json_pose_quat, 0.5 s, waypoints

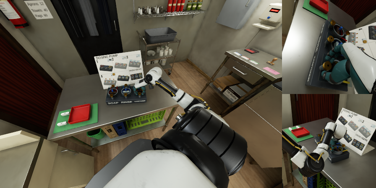R 432 -362 106, -1 0 -100, 74 67 -1, 32, tips 15 23 125, 24 70 125, 6 70 125, -10 41 60, -21 40 55. Base. Head -40 50. Camera 49 -56 682, 49 -41 -77, -64 -77 0
{"arm": {"position": [0.432, -0.362, 0.106], "rotation": [0.004, -0.405, -0.914, 0.001], "gripper": 0.032, "thumb": [0.015, 0.023, 0.125], "index": [0.024, 0.070, 0.125], "middle": [0.006, 0.070, 0.125], "ring": [-0.010, 0.041, 0.060], "little": [-0.021, 0.040, 0.055]}, "base": [0.000, 0.000, 0.000], "head": [-0.698, 0.872]}

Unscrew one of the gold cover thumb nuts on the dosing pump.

{"arm": {"position": [0.433, -0.362, 0.106], "rotation": [-0.001, -0.784, -0.621, 0.001], "thumb": [0.015, 0.024, 0.125], "index": [0.024, 0.071, 0.125], "middle": [0.007, 0.070, 0.125], "ring": [-0.010, 0.039, 0.065], "little": [-0.021, 0.040, 0.058]}}
